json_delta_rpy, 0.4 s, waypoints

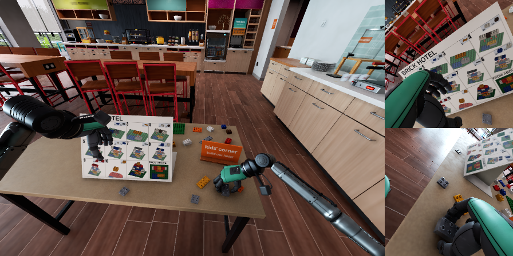R 449 -215 734, 0 1 -100, 30 95 0, 41, tips 15 19 124, 24 75 125, 6 75 125, -10 40 66, -22 39 60. L 521 230 960, 0 0 -100, -100 0 0, 55, tips 15 -12 124, 21 -82 126, 4 -82 125, -12 -82 122, -28 -85 109. Base. Head -8 26. Camera 160 -13 1284, 81 -13 -58, -14 -99 2

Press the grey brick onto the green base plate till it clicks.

{"right": {"position": {"x": 1.3, "y": 0.7, "z": 5.6}, "rotation": {"roll": -0.1, "pitch": -0.1, "yaw": 0.0}, "grip": 0.41, "thumb": {"thumb_x": 0.0, "thumb_y": 2.0, "thumb_z": 0.0}, "index": {"index_x": 0.0, "index_y": -2.0, "index_z": 0.0}, "middle": {"middle_x": 0.0, "middle_y": -2.0, "middle_z": 0.0}, "ring": {"ring_x": -0.1, "ring_y": 0.4, "ring_z": -0.3}, "little": {"little_x": 0.5, "little_y": 0.7, "little_z": -0.3}}, "left": {"position": {"x": 0.1, "y": 0.0, "z": -0.1}, "thumb": {"thumb_x": -0.2, "thumb_y": 0.1, "thumb_z": -0.2}, "index": {"index_x": 0.0, "index_y": -0.6, "index_z": 0.1}, "middle": {"middle_x": 0.0, "middle_y": 0.1, "middle_z": 0.5}, "ring": {"ring_x": -0.1, "ring_y": 0.0, "ring_z": 0.0}, "little": {"little_x": 0.0, "little_y": -0.2, "little_z": 0.5}}}
